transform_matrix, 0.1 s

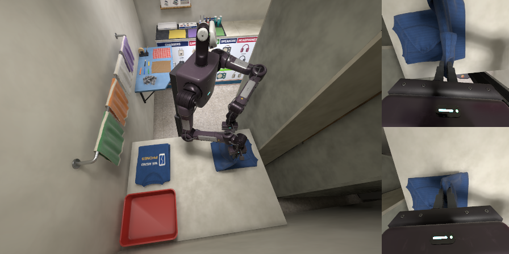R 473 -254 244, 14 -11 -98, -82 -57 -5, 7. L 360 -101 243, 11 -13 -99, -92 -39 -5, 7. Base. Camera 366 -691 1212, -26 45 -85, 88 47 -2
right matrix: 0.555 -0.819 0.144 0.473 -0.813 -0.571 -0.112 -0.254 0.174 -0.055 -0.983 0.244; gripper: 0.007
left matrix: 0.375 -0.921 0.106 0.360 -0.913 -0.387 -0.127 -0.101 0.158 -0.049 -0.986 0.243; gripper: 0.007
base: 0.000 0.000 0.000

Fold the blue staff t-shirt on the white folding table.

right matrix: 0.555 -0.819 0.144 0.475 -0.813 -0.571 -0.113 -0.252 0.175 -0.054 -0.983 0.243; gripper: 0.006
left matrix: 0.375 -0.921 0.106 0.363 -0.913 -0.387 -0.127 -0.098 0.158 -0.050 -0.986 0.242
